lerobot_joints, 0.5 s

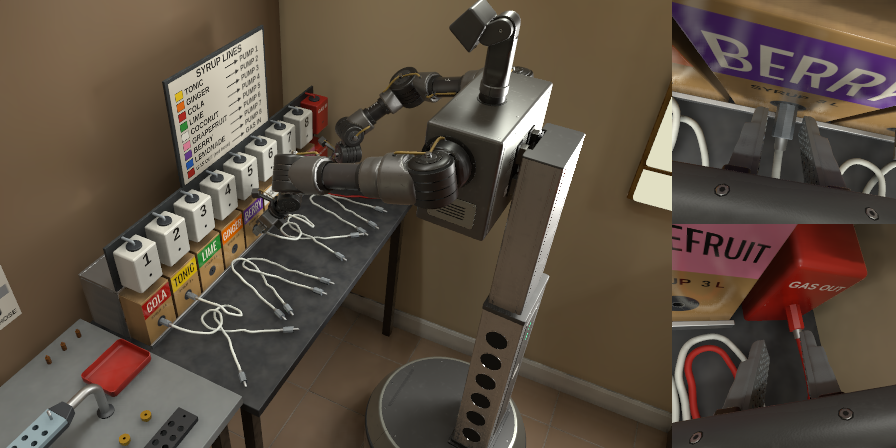R joints 73 17 -117 66 -52 -53 -56, 682 -297 93, 62 -45 -65, 7 -79 61, 29. L joints 75 5 -124 62 -37 -29 -28, 684 117 64, 57 4 -82, 8 -100 0, 29. Torso joints 858. Camera -325 1288 1295, 41 -67 -62, -84 -53 1
{"right_j1.pos": 73.0, "right_j2.pos": 17.0, "right_j3.pos": -117.2, "right_j4.pos": 66.4, "right_j5.pos": -51.9, "right_j6.pos": -52.8, "right_j7.pos": -56.0, "right_grip.pos": 26, "left_j1.pos": 75.1, "left_j2.pos": 5.3, "left_j3.pos": -123.5, "left_j4.pos": 61.5, "left_j5.pos": -36.8, "left_j6.pos": -29.3, "left_j7.pos": -27.8, "left_grip.pos": 26, "t1.pos": 858.4}

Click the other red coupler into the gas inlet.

{"right_j1.pos": 79.5, "right_j2.pos": 11.5, "right_j3.pos": -102.8, "right_j4.pos": 68.3, "right_j5.pos": -84.6, "right_j6.pos": -26.7, "right_j7.pos": -13.0, "right_grip.pos": 26, "left_j1.pos": 75.1, "left_j2.pos": 5.3, "left_j3.pos": -123.5, "left_j4.pos": 61.7, "left_j5.pos": -36.9, "left_j6.pos": -29.4, "left_j7.pos": -27.7, "left_grip.pos": 26, "t1.pos": 858.4}
